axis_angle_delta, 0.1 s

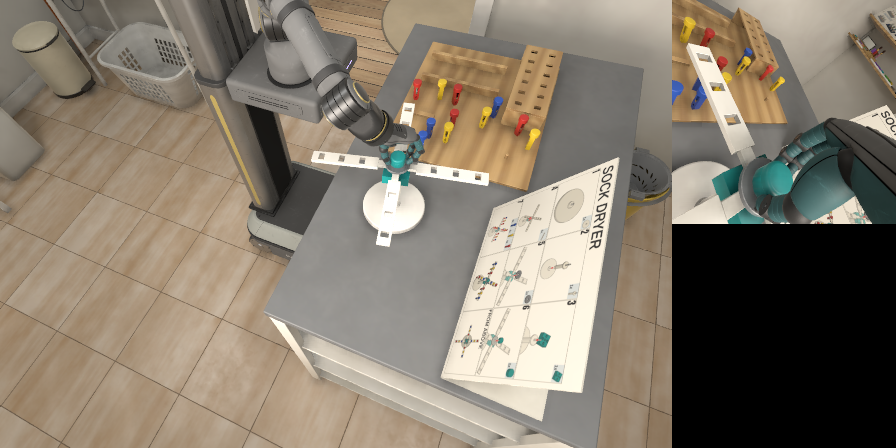R 454 -266 1043, 0 -1 -100, 81 59 -1, 28, tips 13 18 104, 17 58 106, 3 58 105. Base. Camera 595 -787 1717, -26 43 -87, 91 40 -7

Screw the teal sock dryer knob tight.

position: 0.0 0.0 0.0; rotation: 0.52 -0.14 0.84 0.7; gripper: 1.2; thumb: 0.0 -0.1 0.0; index: 0.0 0.0 -0.1; middle: 0.0 -0.5 0.0
base: 0.0 0.0 0.0
